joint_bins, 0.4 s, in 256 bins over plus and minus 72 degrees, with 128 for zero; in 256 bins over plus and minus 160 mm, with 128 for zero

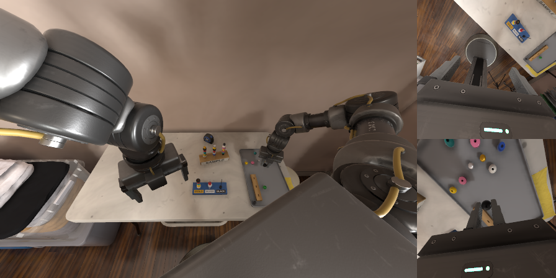R joints 79 74 -119 103 -51 -11 -16, 356 -527 97, 1 0 -100, -74 -67 -1, 21. L joints 144 -6 -114 126 -35 28 -136, 317 -10 430, 0 0 -100, 0 -100 0, 110. Torso joints 823. Base. Camera 121 -38 779, 60 -32 -73, -47 -88 0

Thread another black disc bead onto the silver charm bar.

129 112 135 145 115 118 160 0 128 128 128 128 128 128 128 255 128 128 128 128
